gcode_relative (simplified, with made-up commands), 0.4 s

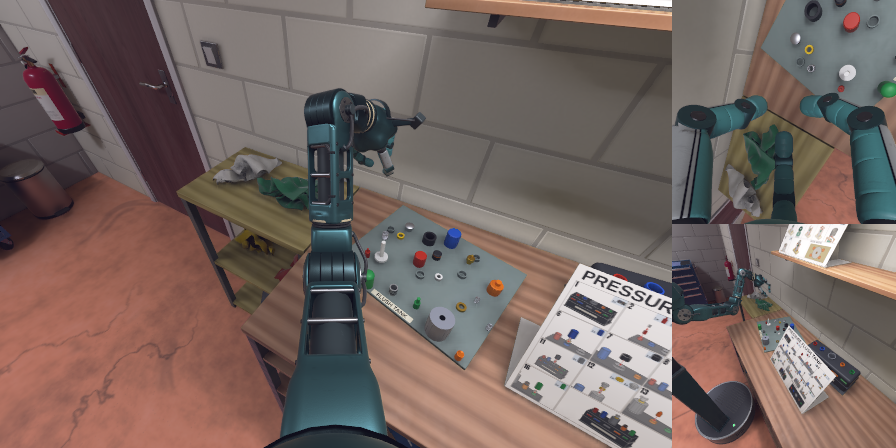R 703 -105 318, 35 -31 -88, -66 58 -47, 35, tips 0 -26 152, 22 13 152, -22 13 152. Base. Camera 112 -1 696, 71 0 -70, 0 -100 0

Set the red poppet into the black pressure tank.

G91 G1 X-13.5 Y10.6 Z-83.6 A0.2 B-0.1 C-11.0 S35.9
